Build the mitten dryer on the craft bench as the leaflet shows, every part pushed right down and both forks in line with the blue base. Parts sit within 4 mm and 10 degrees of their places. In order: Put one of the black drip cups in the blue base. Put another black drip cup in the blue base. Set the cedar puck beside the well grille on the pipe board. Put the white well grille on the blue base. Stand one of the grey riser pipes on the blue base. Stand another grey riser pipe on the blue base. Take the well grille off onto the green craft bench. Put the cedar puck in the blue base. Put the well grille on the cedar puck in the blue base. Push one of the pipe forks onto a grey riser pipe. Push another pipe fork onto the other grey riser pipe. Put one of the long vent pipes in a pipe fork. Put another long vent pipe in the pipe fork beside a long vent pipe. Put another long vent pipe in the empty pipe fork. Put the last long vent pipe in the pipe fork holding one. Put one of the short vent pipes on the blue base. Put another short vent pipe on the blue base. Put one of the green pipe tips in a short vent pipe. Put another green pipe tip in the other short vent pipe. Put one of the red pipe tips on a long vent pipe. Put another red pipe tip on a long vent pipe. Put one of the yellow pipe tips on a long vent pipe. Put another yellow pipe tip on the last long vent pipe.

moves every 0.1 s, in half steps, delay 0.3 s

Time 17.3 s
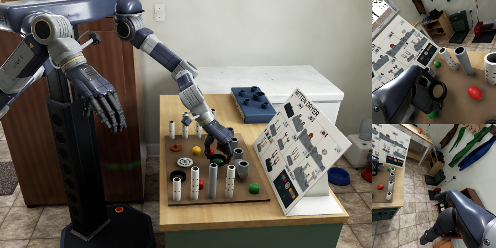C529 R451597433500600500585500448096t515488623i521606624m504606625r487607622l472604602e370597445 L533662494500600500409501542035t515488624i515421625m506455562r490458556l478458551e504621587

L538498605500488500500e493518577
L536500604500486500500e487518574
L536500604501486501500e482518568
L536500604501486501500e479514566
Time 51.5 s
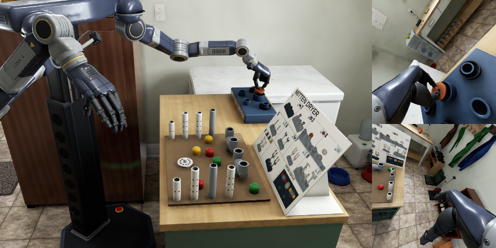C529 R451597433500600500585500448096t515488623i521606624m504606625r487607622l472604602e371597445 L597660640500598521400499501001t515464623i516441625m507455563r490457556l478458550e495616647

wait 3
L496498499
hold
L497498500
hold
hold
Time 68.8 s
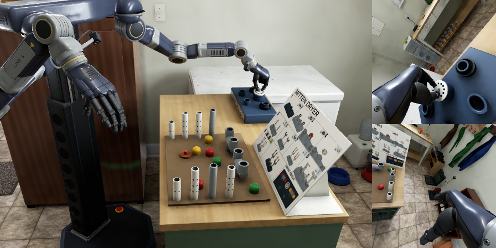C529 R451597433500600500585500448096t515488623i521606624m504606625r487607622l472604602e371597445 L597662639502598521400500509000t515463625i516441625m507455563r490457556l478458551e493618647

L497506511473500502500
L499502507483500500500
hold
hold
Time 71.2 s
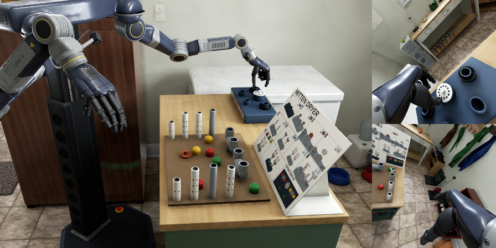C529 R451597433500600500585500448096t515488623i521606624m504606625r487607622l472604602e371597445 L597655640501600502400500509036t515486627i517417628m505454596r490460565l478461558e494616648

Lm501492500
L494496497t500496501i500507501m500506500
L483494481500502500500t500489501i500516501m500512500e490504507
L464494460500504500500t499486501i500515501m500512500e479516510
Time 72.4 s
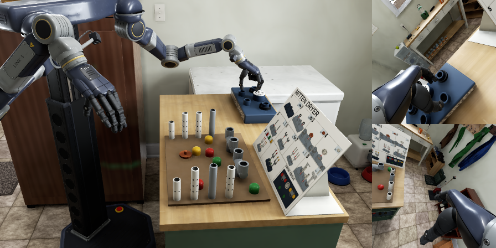C529 R451597433500600500585500448096t515488623i521606624m504606625r487607622l472604602e371597445 L576652616501600501402501521047t515485624i523424625m506422625r490460566l478461559e481627650

L427490417499518501500t500498500i501500500e491516486
L429490415499516501500t500495499i500503499m500503499e497514483
L429490415499516501500t500499500i500499500m501500500e502514483
L427488417499516501500t500501500i500499500m500499500e508512480
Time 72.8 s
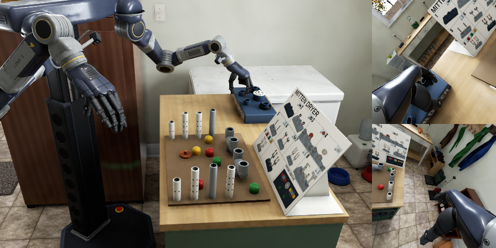C529 R451597433500600500585500448096t515488623i521606624m504606625r487607622l472604602e371597445 L561650597501600501406501534041t515481624i523426625m506425625r490460566l478461559e477632647

L429488418499514501500e511508477
L433490422499512501500t500501500e516504474
L445492436499508501500
L455494451499506501500
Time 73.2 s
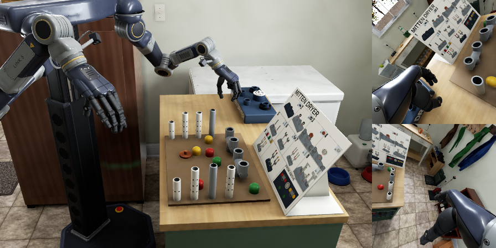C529 R451597433500600500585500448096t515488623i521606624m504606625r487607622l472604602e371597445 L547648581501600500410501543039t515480624i524426625m507426625r490460566l478461559e478634644

L470494468500504500500
L483496481
L488498489500502500500
L491500495
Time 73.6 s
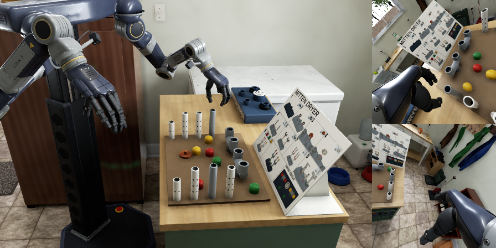C529 R451597433500600500585500448096t515488623i521606624m504606625r487607622l472604602e371597445 L534646565500600500413500550040t515481624i524426625m506425625r490460566l478461559e481636639

hold
hold
L499498501
hold
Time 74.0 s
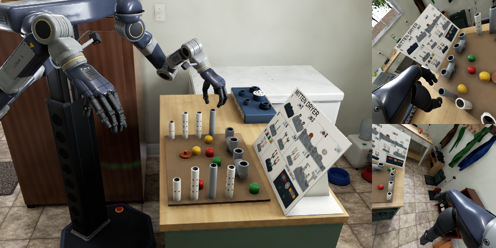C529 R451597433500600500585500448096t515488623i521606624m504606625r487607622l472604602e371597445 L532646563500600500414500551040t515481624i524426625m506425625r490460566l478461559e482636637

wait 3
L500500503
hold
L499500504
hold
hold
L499500501
L499510501t500497500i500501500m500501500
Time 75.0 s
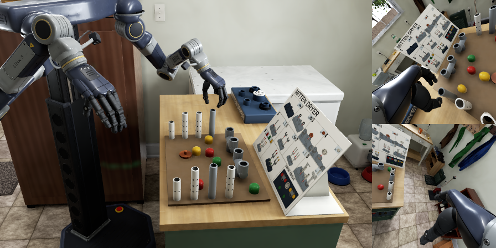C529 R451597433500600500585500448096t515488623i521606624m504606625r487607622l472604602e371597445 L532646563500600500414500551040t515481624i524426625m506425625r490460566l478461559e481636638

L499526499t501492499i500503500m500504499r500500499l501500499
L499536499t500497500i500501500m500501500r500500501l501500500
L497538500t500492498i500504499m500504499r500500498l500500499e476512502
L497534500t499503500i500500501m500500501r500500501l500500501
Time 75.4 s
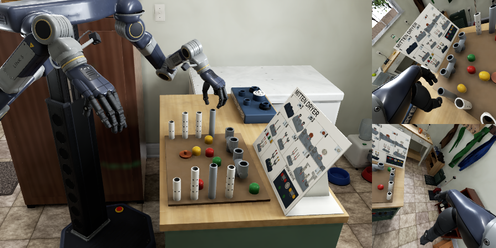C529 R451597433500600500585500448096t515488623i521606624m504606625r487607622l472604602e371597445 L532649563500600500414500551036t515478624i524427625m506426625r490460566l479461559e479637637

L499526501t500504501i500500501
L499516501r500500501
hold
hold
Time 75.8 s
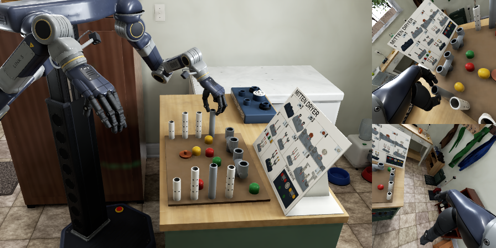C529 R451597433500600500585500448096t515488623i521606624m504606625r487607622l472604602e371597445 L532656562500600500414500551034t515476624i524428626m506428625r490460566l479461559e475640637

L499500501
hold
Lt500493500i500507500m500506500
L497500503
L499502501t500494500i500507500m500506500
Lt500495500i500507500m500506500
Lt500495500i500507500m500506500
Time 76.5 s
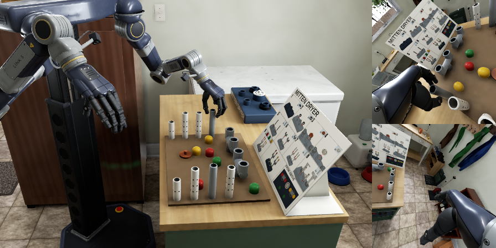C529 R451597433500600500585500448096t515488623i521606624m504606625r487607622l472604602e371597445 L532657562500600500414500551030t515476625i524432626m506431626r490460566l479461560e474640637

Lt500500499i500503499m500506499
Lt500495499i499504499m500502499
Lt501489497i499506498m500503498r500500498l500500498
Lt501483496i499508498m500505498r500500497
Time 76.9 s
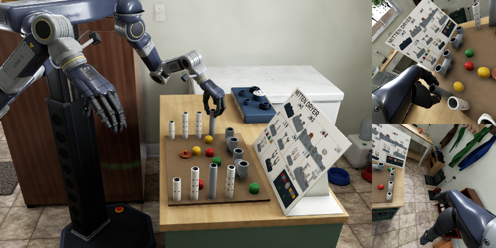C529 R451597433500600500585500448096t515488623i521606624m504606625r487607622l472604602e371597445 L532657562500600500414500551020t515472625i524438627m506437626r490460566l479461560e474640637

L497490503t501483495i499508497m500506497r500500497l501500497
L497476503i498509497m500507497r500500497
L499474501r500500497l501499498
L500484503r500500497l500500498
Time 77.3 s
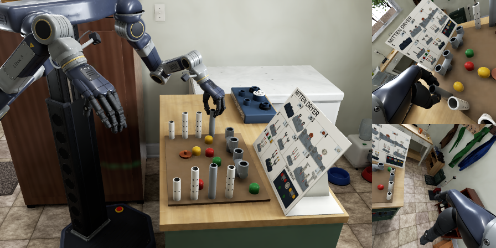C529 R451597433500600500585500448096t515488623i521606624m504606625r487607622l472604602e371597445 L532657562500600500414500551018t515471625i524439626m506438626r490460564l479461558e474640637

Lr500500497l500500498
L499500501
Lr500499497l500499498
hold
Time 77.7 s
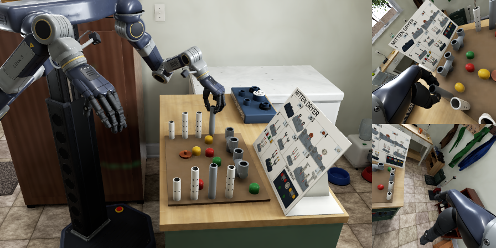C529 R451597433500600500585500448096t515488623i521606624m504606625r487607622l472604602e371597445 L532653562500600500414500551017t515470624i524439626m507438625r490460561l479460555e476639637

hold
L499476501t502485495r500499498l500499498
L499452504
L505432513
L513422524500498500500r499498499e553456512
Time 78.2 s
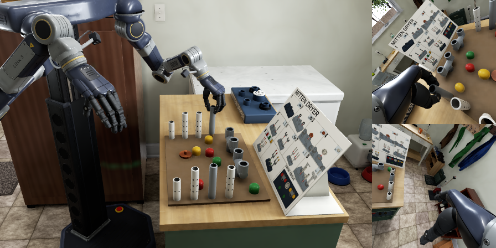C529 R451597433500600500585500448096t515488623i521606624m504606625r487607622l472604602e371597445 L532653562500600500414500551017t515470624i524439626m507438625r490459558l478459553e476639637

L528432546499492501500e539458523
L541450570499488501500
L549470585500484500500
L553486589500482500500
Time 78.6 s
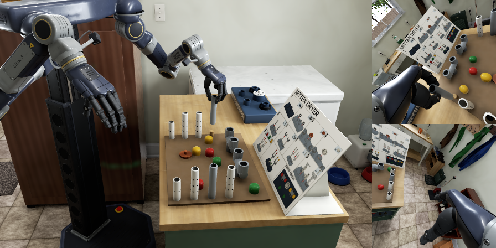C529 R451597433500600500585500448096t515488623i521606624m504606625r487607622l472604602e371597445 L534638566501600500413501550017t515470624i524439626m507438625r490458556l478458551e487630640

L554498591501480501500
L553502589501478501500e485490524
L554504588501476499500e485490524
L554504588500476497500e489490520
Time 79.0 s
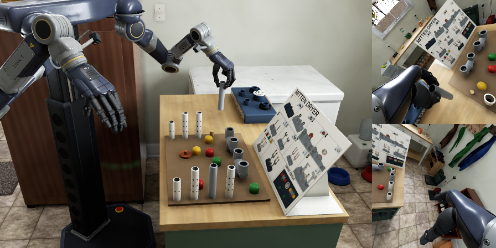C529 R451597433500600500585500448096t515488623i521606624m504606625r487607622l472604602e371597445 L545633584500600499408500538017t515470624i524439626m507438625r490457556l478458551e484628646

L553504589500474500500
L553502589500474500500
L553502589501474499500
L553504589501472499500e506482511
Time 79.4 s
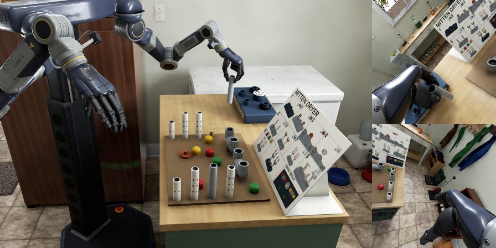C529 R451597433500600500585500448096t515488623i521606624m504606625r487607622l472604602e371597445 L558634603499600499402500521017t515470624i524439626m507438625r490457556l478458551e482626650

L553504587501474499500e510478513
L553502589501474499500e514478508
L551502588501474499500e519476507
L553502587501476499500e521472504
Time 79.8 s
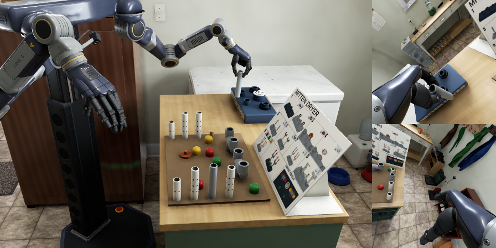C529 R451597433500600500585500448096t515488623i521606624m504606625r487607622l472604602e371597445 L570635623499600500400499501017t515470624i524439626m507438625r490457556l478458551e483622653

L553502587501478499500e526470502
L553502587501480499500e528466499
L551502582500482497500e531464496
L547502578500484497500e532462495
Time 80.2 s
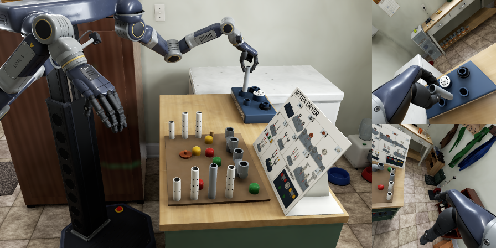C529 R451597433500600500585500448096t515488623i521606624m504606625r487607622l472604602e371597445 L582636642499600500402499482017t515470624i524439626m507438625r490457556l478458551e488616654

L537504563501488499500
L526504545501492499500
L518508525
L507510513
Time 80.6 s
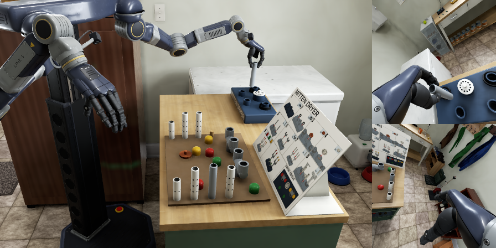C529 R451597433500600500585500448096t515488623i521606624m504606625r487607622l472604602e371597445 L594637660499600499405499469017t515470624i524439626m507438625r490457556l478458551e495608653

L502508504
L499506501
hold
L497500500
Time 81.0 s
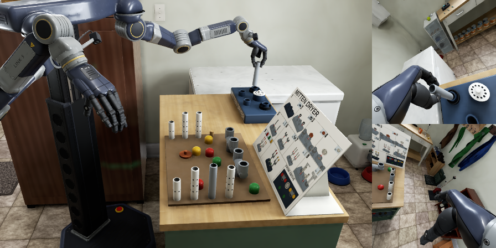C529 R451597433500600500585500448096t515488623i521606624m504606625r487607622l472604602e371597445 L597639665500600500406499467017t515470624i524439626m507438625r490457556l478458551e496606652

hold
hold
hold
hold
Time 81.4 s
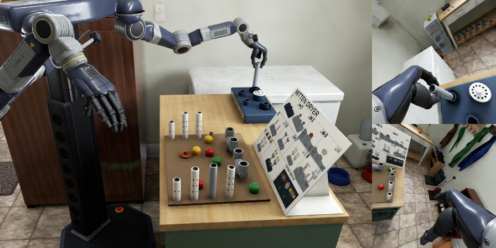C529 R451597433500600500585500448096t515488623i521606624m504606625r487607622l472604602e371597445 L597640665500600500406500467017t515470624i524439626m507438625r490457556l478458551e496607652

hold
L496496499
hold
L496498499
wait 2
L500500497
L501504496
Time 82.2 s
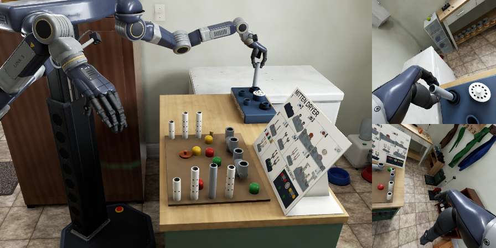C529 R451597433500600500585500448096t515488623i521606624m504606625r487607622l472604602e371597445 L597640665500600500406500467017t515470624i524439626m507438625r490457556l478458551e496607652

L500510497
L497518500
L496520502500500497500
L493520502
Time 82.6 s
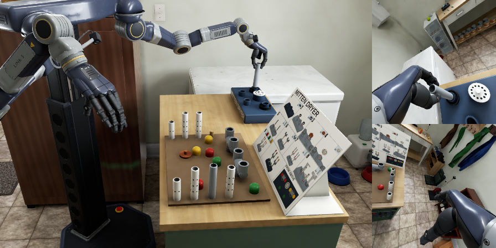C529 R451597433500600500585500448096t515488623i521606624m504606625r487607622l472604602e371597445 L598641664500600500406500467017t515470624i524439626m507438625r490457556l478458551e496607651

L492518500498498496500
L493518499500500494500
L494510500
hold
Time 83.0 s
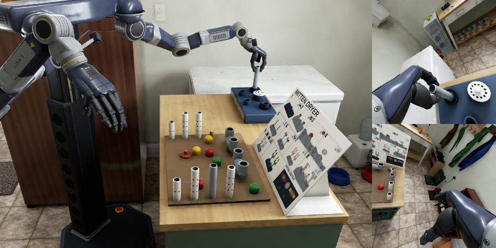C529 R451597433500600500585500448096t515488623i521606624m504606625r487607622l472604602e371597445 L597646665502600499406501467017t515470624i524439626m507438625r490457556l478458551e494611651

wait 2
Lt501492499i499505499m500504499
L497496500t499500500i500501500m500501500
Lt500501500i500499500m500498500
Lt500502500i500497500m500497500
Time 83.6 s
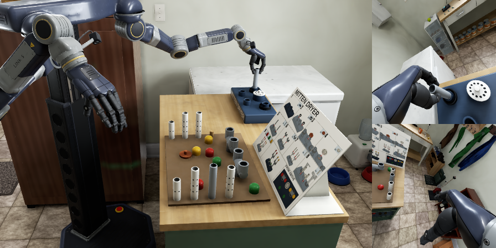C529 R451597433500600500585500448096t515488623i521606624m504606625r487607622l472604602e371597445 L597648665503600500406503467018t515471624i524439626m507438625r490457556l478458551e493613651

Lt500503500i500496500m500496500
Lt500507500i500489500m500492500r500501502l500501501
Li500490499m500492500r501504503l501503503
Lr500501505l501502505
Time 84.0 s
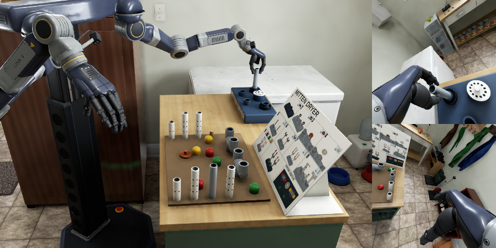C529 R451597433500600500585500448096t515488623i521606624m504606625r487607622l472604602e371597445 L597647665503600500406503467023t515473625i524436626m507435626r490457556l478458551e493612651

L497490500r500501504l501501503
L499468501t500502500m500498500r500499505l500500502
L494450489t500501500l500500502
L482456455500504500500r500499503e495496509
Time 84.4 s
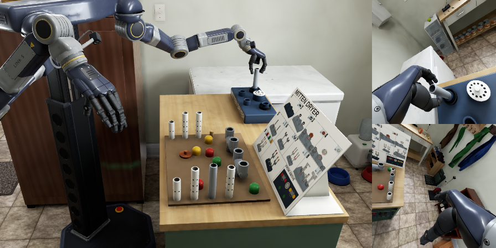C529 R451597433500600500585500448096t515488623i521606624m504606625r487607622l472604602e371597445 L597647664503600500406503467038t515479624i524426625m507427626r490459561l479461555e493612651

L470472424500508500500r500500502
L464490405499510501500l501500502
L461500396499512501500r500501501
L461504396499514501500r500501501e488530489
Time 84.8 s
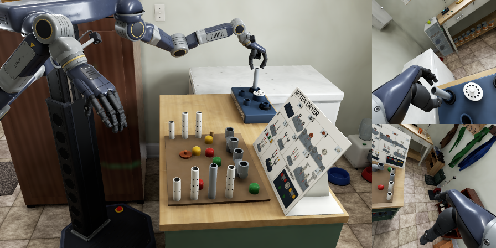C529 R451597434500600500585500448096t515488623i521606624m504606625r487607622l472604602e371597445 L594639658503600500405503469040t515480624i524426625m507425626r490459564l478461557e493611653

L461504396500516503500l500500501e493524487
L461504396500518503500e497522483
L461504396499518501500e500520480
L461504396499518501500e502518480
